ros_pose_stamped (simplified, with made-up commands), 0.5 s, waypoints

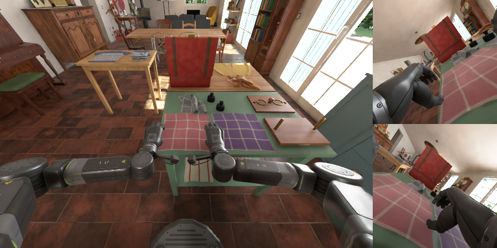R 513 -103 53, 64 2 -77, 77 -1 64, 45, tips 15 17 124, 21 76 125, 4 77 125, -12 78 122, -27 80 109. L 517 120 53, 64 -3 -77, -77 2 -64, 45, tips 15 -16 124, 21 -76 126, 4 -77 125, -12 -78 122, -27 -79 109. Base. Head 0 40. Camera 123 0 527, 70 0 -71, 0 -100 0
right_pose: {position: {x: 0.5126, y: -0.1032, z: 0.0526}, orientation: {x: 0.665, y: 0.664, z: 0.247, w: 0.235}}
right_gripper: {position: 0.0448}
right_thumb: {thumb_x: 0.0150, thumb_y: 0.0169, thumb_z: 0.1240}
right_index: {index_x: 0.0210, index_y: 0.0764, index_z: 0.1251}
right_middle: {middle_x: 0.0041, middle_y: 0.0770, middle_z: 0.1253}
right_ring: {ring_x: -0.0124, ring_y: 0.0778, ring_z: 0.1217}
right_little: {little_x: -0.0271, little_y: 0.0797, little_z: 0.1094}
left_pose: {position: {x: 0.5170, y: 0.1204, z: 0.0532}, orientation: {x: -0.655, y: 0.674, z: -0.248, w: 0.234}}
left_gripper: {position: 0.0454}
left_thumb: {thumb_x: 0.0152, thumb_y: -0.0164, thumb_z: 0.1245}
left_index: {index_x: 0.0209, index_y: -0.0764, index_z: 0.1256}
left_middle: {middle_x: 0.0041, middle_y: -0.0771, middle_z: 0.1253}
left_ring: {ring_x: -0.0124, ring_y: -0.0776, ring_z: 0.1217}
left_little: {little_x: -0.0272, little_y: -0.0795, little_z: 0.1094}
base: {forward: 0.0000, left: 0.0000, turn_left: 0.000}
head: {pan: -0.001, tilt: 0.699}

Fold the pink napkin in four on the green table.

right_pose: {position: {x: 0.5111, y: -0.1055, z: 0.0395}, orientation: {x: 0.664, y: 0.664, z: 0.250, w: 0.237}}
right_gripper: {position: 0.0449}
right_thumb: {thumb_x: 0.0152, thumb_y: 0.0166, thumb_z: 0.1241}
right_index: {index_x: 0.0209, index_y: 0.0766, index_z: 0.1251}
right_middle: {middle_x: 0.0041, middle_y: 0.0761, middle_z: 0.1246}
right_ring: {ring_x: -0.0125, ring_y: 0.0776, ring_z: 0.1217}
right_little: {little_x: -0.0272, little_y: 0.0794, little_z: 0.1091}
left_pose: {position: {x: 0.5146, y: 0.1182, z: 0.0400}, orientation: {x: -0.654, y: 0.673, z: -0.251, w: 0.236}}
left_thumb: {thumb_x: 0.0152, thumb_y: -0.0162, thumb_z: 0.1245}
left_index: {index_x: 0.0209, index_y: -0.0758, index_z: 0.1256}
left_middle: {middle_x: 0.0041, middle_y: -0.0770, middle_z: 0.1254}
left_ring: {ring_x: -0.0124, ring_y: -0.0770, ring_z: 0.1217}
left_little: {little_x: -0.0272, little_y: -0.0793, little_z: 0.1094}
base: {forward: 0.0001, left: -0.0001, turn_left: 0.000}
